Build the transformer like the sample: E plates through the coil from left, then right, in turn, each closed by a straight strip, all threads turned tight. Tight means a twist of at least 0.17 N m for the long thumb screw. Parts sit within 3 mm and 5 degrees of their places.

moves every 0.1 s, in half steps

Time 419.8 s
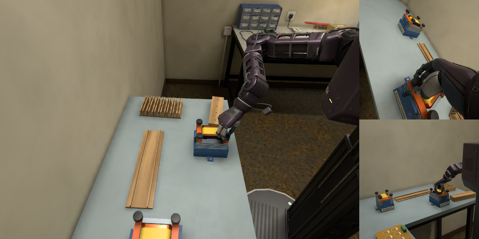C541 R547634384500600500409500459015t509527603i522555605m504554604r491535547l482535543e584579459

R504498496500530502500
hold
hold
R502498496t511523490i496484494m501488495
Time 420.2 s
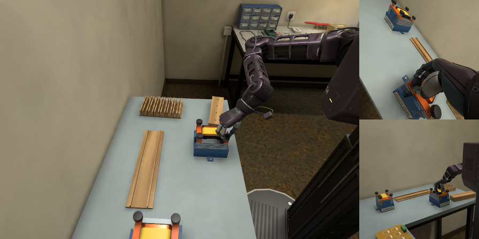C541 R547634384499600500404500471015t509527603i522555605m504554604r491536547l482536543e583580457

R500498496t505511497i498493498m501494498
R498498496t500499500i500501500m499500500
R497498494500494500500t500498500i500503500m499502500
R498500496500460498500t501497500i500505500m499505500
R500500496502422498500t503492500i500507500m500508500r500499502l500499501e509454531
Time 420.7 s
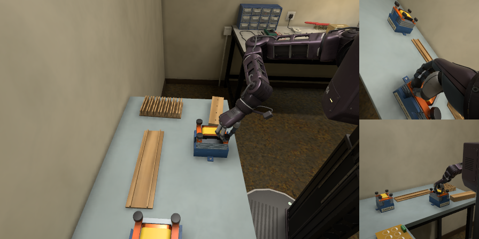C541 R546634384500600500407500462022t508523603i522558605m503557605r491536547l482536543e583579458

R500500498502400500500t504492500i499505500m501506500r500497503l500498504
R502500498500398500500t504494501r500499505l501497504e488412503
R500498498498408498500t502498501i499500500m501501500r500500503l501499504
R498496498498422500500i499500500r500500502e482444480
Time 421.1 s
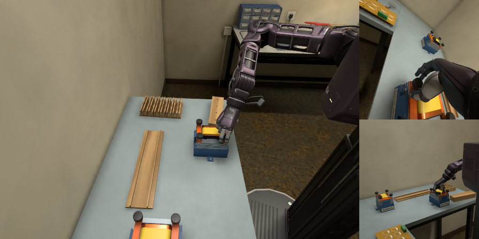C541 R547634384501600501450501413035t512515604i521563605m504563605r492534552l482533547e581563460

R496496498500430502500r500500502l500500502e495510492
R500500498500420500500m501500500e504572498
R502500500500404498500t500504500i500497500m501497500r500500503l500500502
R502500500498394498500t500505500i500496500m500496500
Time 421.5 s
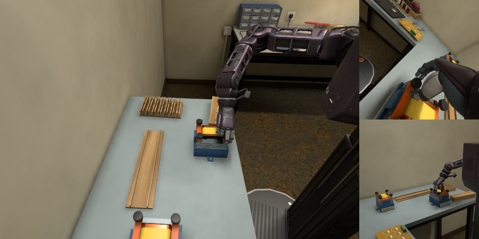C541 R546634384500600501502501400033t512516604i520562605m505562605r492534554l482533549e581571457

R500498498500392500500t500505500i500496500m500496500
R500498498500424500500t500504500i500496500m500496500
R500498500500462500500t500504500i500496500m500496500
R500500502t500504500i500496500m500496500
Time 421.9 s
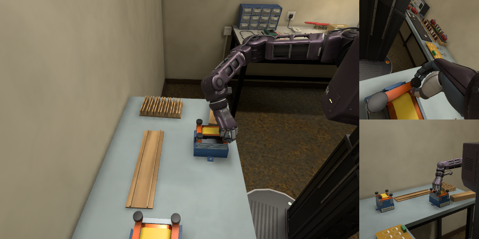C541 R546634384500600500551500414023t513522604i520557605m505557605r492534556l482533550e576576448

R500500502502502502500t500504500i500501500m500496500
R500500502502524502500t500504500m500501500
R502502502502552500500t501508498i499494499m500496499r500500499e520486542
R504500502500572500500t502518493i498487497m500489496r500500498l501500498
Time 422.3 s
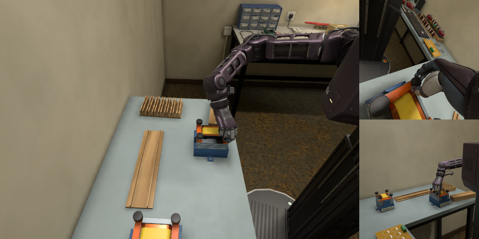C541 R546634384500600501539501408019t512525605i520558605m505557605r492534555l482533550e578575451

R504500500500576500500t504528487i497482494m499483493r500500497
R502500500500578502500t506528487i497483494m499483492l501500498
R502500500500578502500t509528487i497483494m499482492r500500498l501500498
R500500500500578502500r500500498
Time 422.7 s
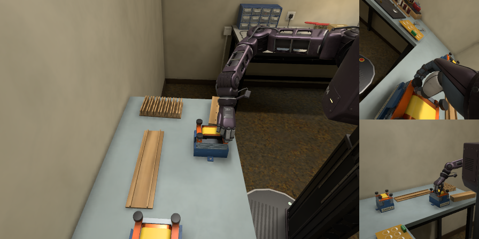C541 R546634384500600501488501401015t506528603i520554605m506556605r492534552l483533548e582570459

R500500500500576500500t513528487r500500498l500500498
R502500500498574500500t514528487r500500498l500500498
R502500500500576502500t516529487r500500498l500500498
R500500500500578502500
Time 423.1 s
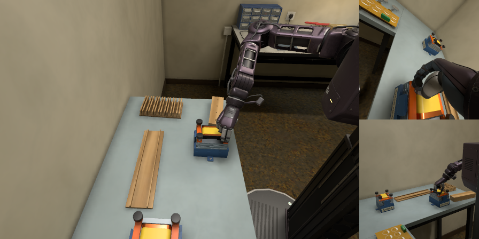C541 R547634384501600501442501418015t504528603i520553605m506557605r492534550l482533545e583568462

R500498500500582502500t518529486m498481491r500501498l500501498
R500498500500582502500
R500498500500580502500e489540471
R502498500500560502500t520529485r500501499l500501499e485516475
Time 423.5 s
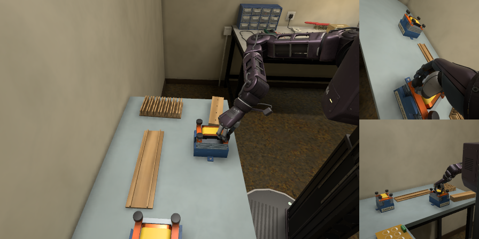C541 R547634384500600500409500459014t505528603i521553605m504556605r492534548l482534543e584579459

hold
hold
Rt521529485i496484494r499501499
hold
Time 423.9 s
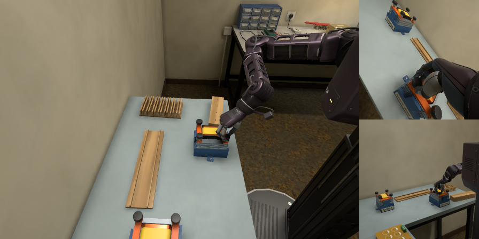C541 R547634384500600500404500471014t506528603i521554605m504556605r492535547l482535543e582579457

R500498500t513520492i497489496m500488495
Rt503505499i499497499m500497499r501500500
R498498498t499499500i500501500m500502500
R496498498t500497500i500504500m500504500
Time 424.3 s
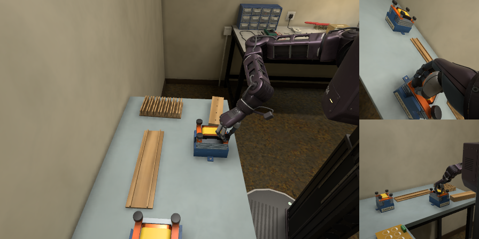C541 R547634384500600500404500471017t504526603i521555605m504557605r492536547l482535543e582579457

R498494498t501500500i500501500m500501500
R498482496t501499500i500502500m500502500e494482499
R500470496t503488500i500508500m500508500r500499503l500500502e490462499
R502464496t506486500i499507500m501506500l500499503e488450499
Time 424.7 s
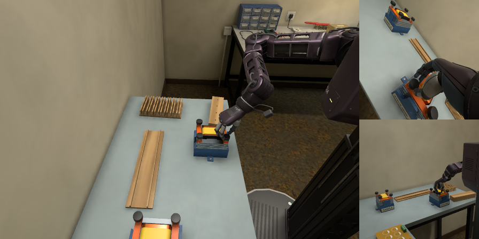C541 R546631384499600501404500471026t506522604i521559605m504561605r492535548l482535543e581576457

R502468496t506491501i499505500r499499506l500498505e492462499
R502482498t504498501l500499503e496480496
Rl500500503
Rt501501500r500500502
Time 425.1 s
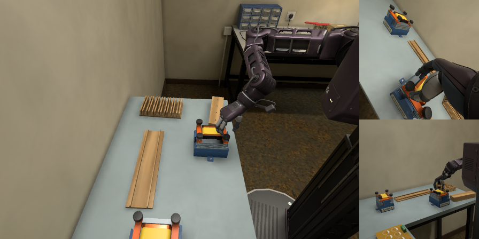C541 R546627384500600501404500471039t511513605i520564605m505565605r491534553l482533548e580571457

Rt501501500
Rt501500500i500501500m500501500
R500500504500488500500t501499500r500499501l501500501
R501500514500470500500
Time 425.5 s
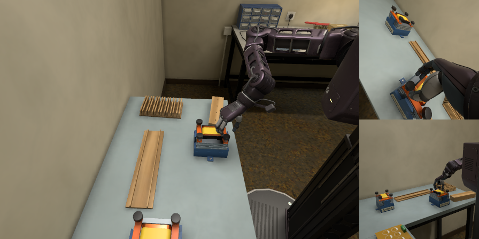C541 R546627384500600501406500466039t513513604i520565605m505565605r492534555l482534549e580570457

R503500526500450500500r500500501
R503500532500438500500l500499501
R504500536500432498500
R504500534500432498500
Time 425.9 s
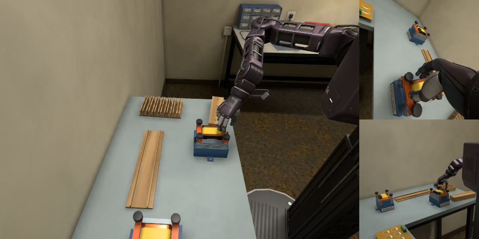C541 R547627391500600501428501431040t513513604i520565605m505566605r492534556l482533550e586564466

R503498532500434500500
R501498530500436500500
R499498532500436500500
R499500532500434500500
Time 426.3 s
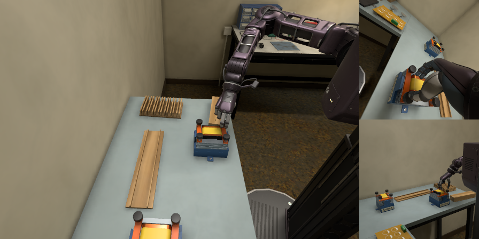C541 R547627398500600501463501407040t513513604i520565605m505566605r492534556l482533550e589556468

R503502532500434500500
R507504527500438500500
R504514520500452500500e498536496
R503532510500470500500e493530491
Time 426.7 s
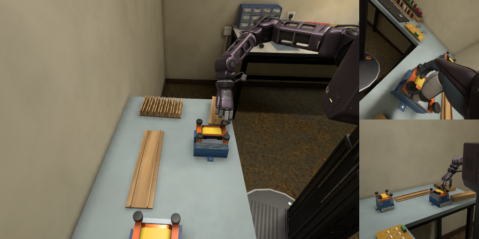C541 R547629403500600500500500400040t513513604i520565605m505566605r492534556l482533550e590564470

R502536502
R502522500
hold
hold
hold
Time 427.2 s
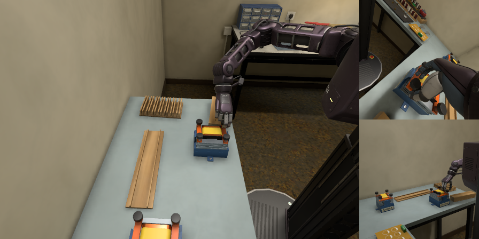C541 R547633404500600500502500400040t513513604i520565605m505566605r492534556l482533550e590568469

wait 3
R502504498t500505500i500495500m500495500
R502506500
R502506502t500505500i500495500m500495500
Rt500504500i500495500m500495500
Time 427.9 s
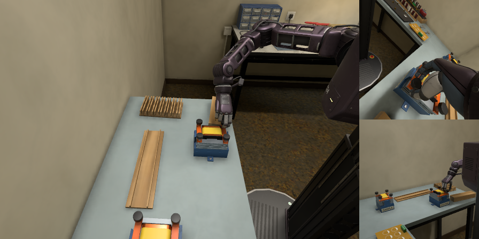C541 R547634404500600500502500400030t513517605i520560605m505561605r492534556l482533550e590568469

R500500500t500504500i500495500m500495500
Rt500504500i500495500m500495500
Rt500504500i499500500m500499500
R502500498500502500500t500505500i499500500
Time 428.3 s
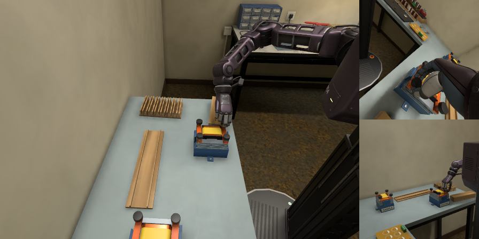C541 R547634404500600500502500400023t513521605i520557606m505557606r492534556l482533550e590568469

R502500500500518500500
R502500500500536500500t500505500
R502498498500548500500t501510497i500493498m500493498r500500499l500500499e514468517
R502500498500552500500t502521492i499486496m499486495r500500497l501500498
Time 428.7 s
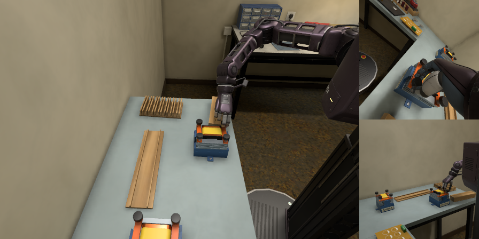C541 R548634404500600500487500401020t512525605i520558606m506558606r492534556l482533550e592565471

R500500498500552502500t505527488i498484495m499483493
R500500498500552502500t506529486i497485495m498482492r500500497l501500498
R500500498500552500500t508528486m498482492l501500498
R500498498500550498500r500500498l500500498
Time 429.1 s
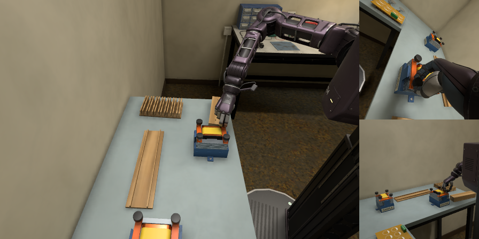C541 R548634404500600500450500414016t508527604i520554605m505557605r492534552l483533547e592557471

R500498498500552500500t510528487r500500498l500500498
R500498498500552500500
R500498500500554502500t511528487r500500498l500500498
R498498500500550500500
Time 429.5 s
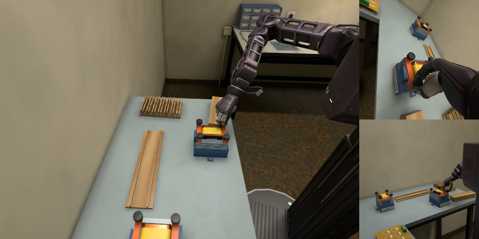C541 R548634404500600500424500435016t508527603i520554605m504557605r492534550l482533545e595565474

R498498500500534500500
R498498500500516500500t512528486r500501498l500501499
hold
hold
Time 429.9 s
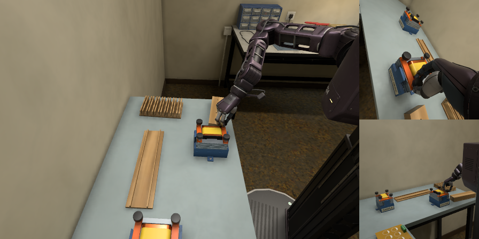C541 R548634404500600499415499447016t509527604i520554605m504557605r492534548l482534544e596569474

R498498500502502500500t510522491i498489496m500486494
R496498498t503508498i499496499m500495498
Rt500499500i500501500m500501500
R496498498502494500500t500497500i500503500m500503500
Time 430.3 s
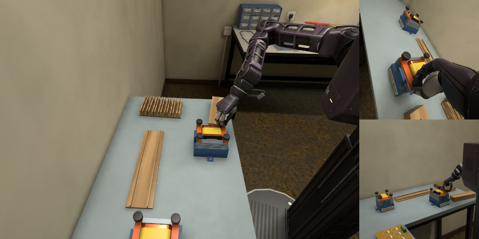C541 R548634404500600500415500448019t509525604i520555605m505557605r492534548l482534544e595569474

R498500496502460498500t500496500i500505500m500506500
R501502494502426498500t502491500i500509500m500507500r500499502l500499503
R500498496500422500500t503492500i500506500m500503500r500499505
R498498498498436502500t503496500i500502500r500500504
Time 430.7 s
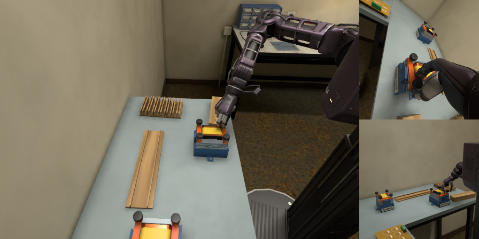C541 R548634403501600501440501420034t510517604i520563605m505563605r492533550l482533546e592559472

R496498498500448502500r500500503l500501503
R498500498500444500500t501505500i500495500m501495500r500500504l500500504e503542506
R502500500502428498500e509586509
R504500504500418498500i500495500m500495500
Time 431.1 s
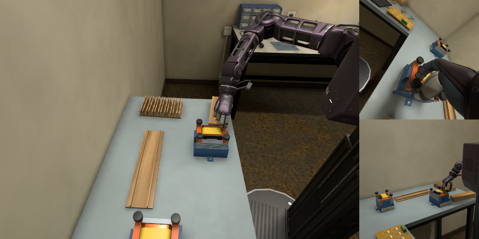C541 R547634404500600501476501403027t512519604i520559605m505559605r492533555l482533550e591563471

R502498502498440500500t500503500i500495500m500495500
Rt500503500m500495500
R502500500500494502500i500501500m500501500
R502500502500504500500t500503501m500502500
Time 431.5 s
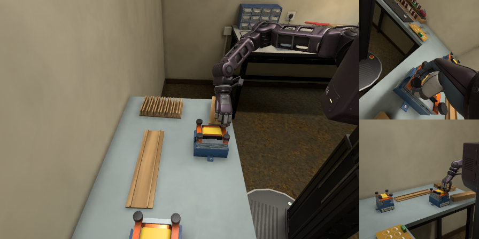C541 R547634404500600500503500400022t513522604i520557605m505556606r492534556l482533550e590569469

R502500500500522500500t500503501
R502500498500538500500t500504500
R504498498500548500500t500506500e512464515
R502498498502552500500t501508498i499496499m500495498
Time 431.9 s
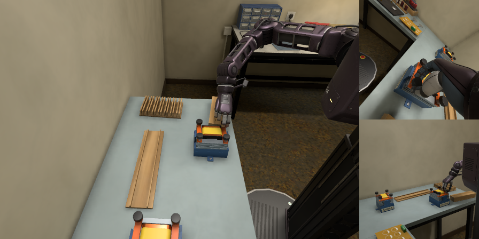C541 R548634404500600500481500402021t512525605i520558605m506559606r492534556l482533550e592566472

R500500498502552500500t503519493i499490498m499488496r500500498l501500498
R500500496500552502500t505529487i498485496m498482493e500460500
R502500498500550500500t505527488i498487496m498484494r500500497
R502498498500550500500t507529486i497487496m499484493l501500498
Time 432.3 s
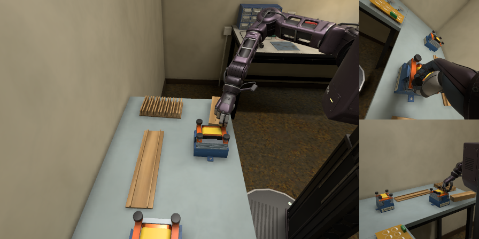C541 R548634404500600500449500414016t509527604i521555605m505558605r492534553l482533548e592558472

R500498498500552500500t509530485i497487495m499483492r500500498
R500498498500554500500t511529485r500500498l500500498
R498498498500554500500t513530485m499482492r500500498l500500498
R496498498500550500500
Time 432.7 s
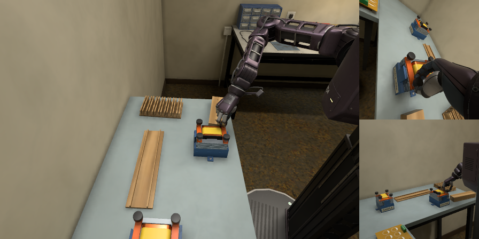C541 R549634404500600500423500436015t506528603i520554604m505558605r492533551l483533546e595566474

R496498500500532502500t514529485i498488496r500500498l500500498
hold
Rt515530485r499501498l500501498
hold
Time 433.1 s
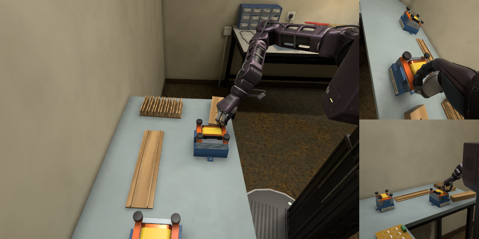C541 R548634404499600500415499447015t506528603i521554604m505558605r492534549l482533544e596570474

Rt515529486
Rt508514495i498495498m500491497
R496498498t499500500i500501500m500500501r501499501l500499501
R494498499t500498500i500502500m500502500
R494498497t500497500i500504500m499504500
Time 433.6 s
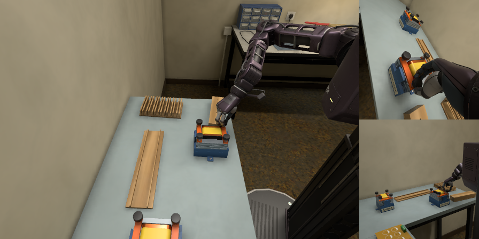C541 R548634404499600500415499447019t506525604i521555605m506559606r492533549l482533544e596570474

R498500496502478498500t503490499i500509500m500508499r500500501l500500501
R501502494502440498500t505489500i499508501m500503500r499500503l500500501e483442492
R502500496500422498500t506492501i499503501l500500503
R500498498500428500500t504498501m500498501r499501504l500500503
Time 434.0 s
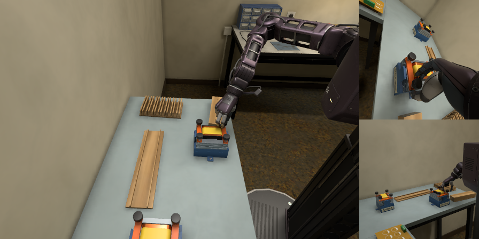C541 R548634403501600501436501423036t510515604i521563605m505563605r492533551l482533546e593561472

R496498500500440502500r500501503e482472482
R498500498500442502500t501506500i499495500m500495500r500500503l500500503e500534502
R502502500500428500500i500494500m500494500r500500502e511584511
R504500502500414498500t500505500i500494500m500494500
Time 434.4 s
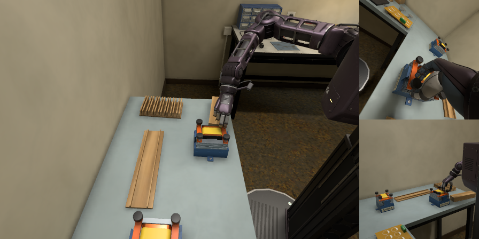C541 R547634404499600501473501404027t513519604i520559606m505558605r492534555l482533549e591563471

R502498502498434498500t500504500i500494500m500495500
R502498500498468500500t500504500i500498500m500499500l501500500
R502500500500492500500t500504500
R504500502502502500500t500504500
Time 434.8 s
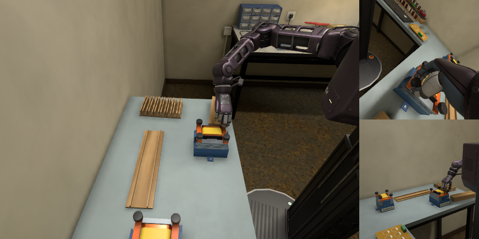C541 R547634404500600499503499400021t513523605i520557606m505556606r491534555l482533550e591570470

R504500500502518500500t500505500
R504500498500536500500t501505499i499494499m500496499
R504498498500548500500t502516494i498488496m500489496r500500498l500500499
R502500498500550500500t504526489i498484494m499484493l500500498
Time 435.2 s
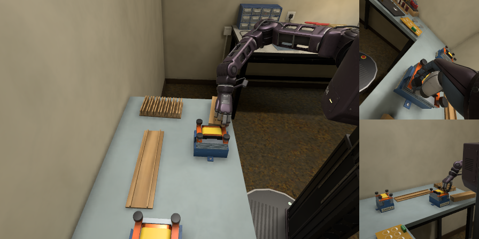C541 R548634404500600500483500401018t511525604i520555606m506557606r491534555l482533550e592567472

R502500500502552500500t506530486i497483494m499482492r500500497e505454508
R502498500500552500500t508529486l501500498
R502498498500552500500r500500498l501500498
R502498498500552500500t511528487m499481492r500500498
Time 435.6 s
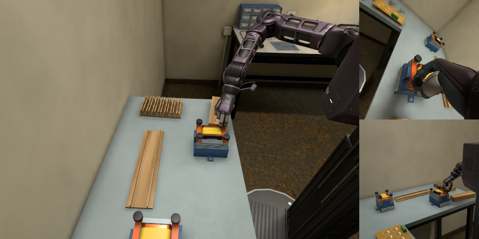C541 R548634404500600500454500411015t507527603i520553605m506557606r492534552l483533547e593560472

R500498500500552500500t514528486m499481491r500500498l500500498
R500498500500552502500
R500498502502554502500t518529487r500500498l500500498
R500498500502552502500
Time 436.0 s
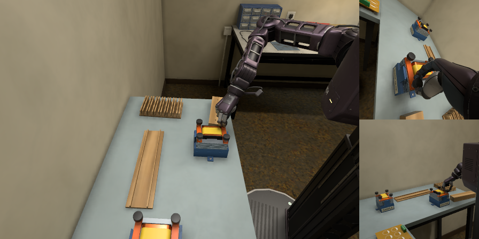C541 R548634404500600500424500434014t503528603i520552605m509557606r492533550l482533545e596566475

R500498502500536500500t520529486m496479490r500501498l500501499
R500498502500518500500
Rt521529485l500501499
Rt522530485m494478489r500501499l500501499
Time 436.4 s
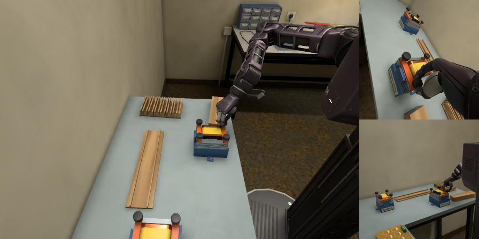C541 R548634403500600499415500447014t504527603i521552605m511557605r492534548l482534544e596570475

hold
Rt513518494i498492497m498487495
R500498498t499502499i500498499m508500500r500499501l500499501
R500498496t497498500i499500500m509505501
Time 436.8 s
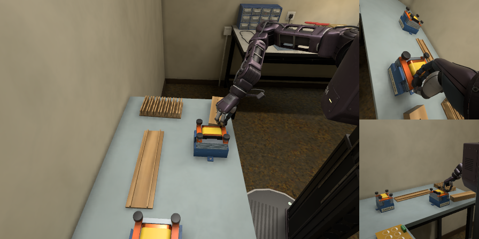C541 R548634404500600499415500447015t506527603i522554605m505555605r492535548l482534543e596570475

R499498494t497496499i499502499m505505500
R500492496t499499500i499500500m502502500
R498478498t500498500i500502500m502503500
R500468498t504490501i500509500m499507500r500500502l500500501
